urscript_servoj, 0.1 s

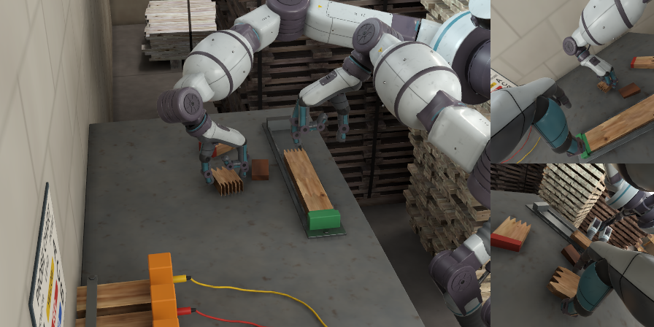R joints -36 139 59 77 129 -105 -144, 744 -330 31, 0 -1 -100, -99 11 0, 43, tips 21 15 153, 21 102 155, 9 55 93. L joints 134 26 -75 122 69 -93 75, 619 -99 209, 0 0 -100, -95 32 0, 53, tips 21 -8 153, 21 -107 155, 9 -54 93. Torso joints 263. Base. Camera 1465 1205 985, -40 -78 -48, -89 46 -2
servoj([-0.6350, 2.4245, 1.0335, 1.3366, 2.2445, -1.8279, -2.5099]) # right
rq_move(163) # right
set_thumb([0.021, 0.015, 0.153]) # right
set_index([0.021, 0.102, 0.155]) # right
set_middle([0.009, 0.055, 0.093]) # right
servoj([2.3356, 0.4507, -1.3106, 2.1259, 1.1964, -1.6296, 1.3093]) # left
rq_move(142) # left
set_thumb([0.021, -0.008, 0.153]) # left
set_index([0.021, -0.107, 0.155]) # left
set_middle([0.009, -0.054, 0.093]) # left
set_torso([0.263])
set_base([0.000, 0.000, 0.0000])

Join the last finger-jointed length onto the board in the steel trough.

servoj([-0.6343, 2.4236, 1.0340, 1.3377, 2.2441, -1.8273, -2.5096]) # right
rq_move(171) # right
set_thumb([0.021, 0.019, 0.153]) # right
set_index([0.021, 0.099, 0.155]) # right
set_thumb([0.021, -0.007, 0.153]) # left
set_base([0.000, 0.000, 0.0004])
